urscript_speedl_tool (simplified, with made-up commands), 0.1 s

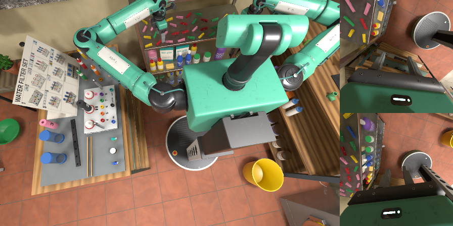R 427 713 741, 0 100 0, 57 0 -82, 35. L -63 707 719, 0 100 -1, 39 -1 -92, 64. Base. Camera 1836, -1 95 31, 100 1 0

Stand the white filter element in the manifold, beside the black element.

right: speedl(in_tool([-0.005, 0.003, -0.003, 0.00, 0.00, 0.00]), a=5)
right: rq_move(175)
left: speedl(in_tool([-0.004, 0.004, -0.002, 0.00, 0.00, 0.00]), a=5)
left: rq_move(107)
set_base([0.024, -0.080, -0.61])
